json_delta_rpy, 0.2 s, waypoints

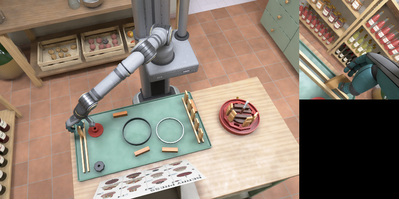R 396 -508 110, 0 0 -100, 1 -100 0, 24, tips 13 21 104, 20 58 105, 5 58 105. Base. Camera 942 -228 1128, -51 8 -85, 24 97 -5

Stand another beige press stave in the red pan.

{"arm": {"position": {"x": 0.5, "y": 0.1, "z": -9.5}, "rotation": {"roll": -0.1, "pitch": -0.1, "yaw": 0.0}, "thumb": {"thumb_x": 0.1, "thumb_y": -0.2, "thumb_z": 0.0}, "index": {"index_x": -0.2, "index_y": 0.8, "index_z": 0.0}, "middle": {"middle_x": 0.0, "middle_y": 0.2, "middle_z": 0.1}}, "base": {"forward": -0.1, "left": -0.2, "turn_left": 0.0}}
